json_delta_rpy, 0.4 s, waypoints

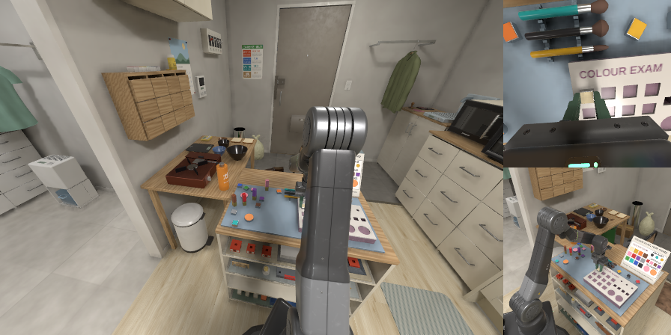R 536 193 60, 0 0 -100, 41 -91 0, 25. Base. Camera -96 53 639, 69 50 -52, 58 -81 0

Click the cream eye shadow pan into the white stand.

{"arm": {"position": {"x": -0.6, "y": -0.1, "z": -10.0}, "rotation": {"roll": 0.0, "pitch": 0.1, "yaw": 0.0}, "grip": 0.00}, "base": {"forward": 0.1, "left": 0.1, "turn_left": 0.0}}
